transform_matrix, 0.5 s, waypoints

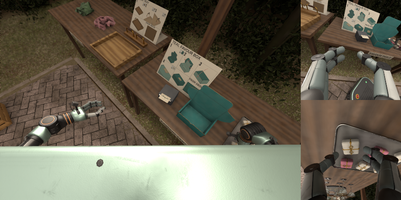R 209 -538 57, -14 -28 -95, 89 -45 0, 59, tips 0 -38 145, 12 37 146, -12 37 146. L 407 287 206, 57 -73 -36, -71 -67 24, 30, tips 0 24 146, 12 -23 147, -12 -23 147. Base. Camera 116 0 825, 47 0 -88, -1 -100 0
right matrix: 0.426 0.894 -0.140 0.209 0.850 -0.448 -0.277 -0.538 -0.311 -0.001 -0.950 0.057; gripper: 0.059; thumb: 0.000 -0.038 0.145; index: 0.012 0.037 0.146; middle: -0.012 0.037 0.146
left matrix: 0.415 -0.706 0.574 0.407 -0.120 -0.668 -0.735 0.287 0.902 0.236 -0.362 0.206; gripper: 0.030; thumb: 0.000 0.024 0.146; index: 0.012 -0.023 0.147; middle: -0.012 -0.023 0.147
base: 0.000 0.000 0.000

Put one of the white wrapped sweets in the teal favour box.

right matrix: 0.421 0.898 -0.130 0.204 0.853 -0.441 -0.279 -0.548 -0.307 0.006 -0.952 0.023; thumb: 0.000 -0.039 0.145; index: 0.012 0.038 0.146; middle: -0.012 0.038 0.146
left matrix: 0.414 -0.706 0.574 0.407 -0.120 -0.668 -0.735 0.287 0.902 0.235 -0.361 0.206
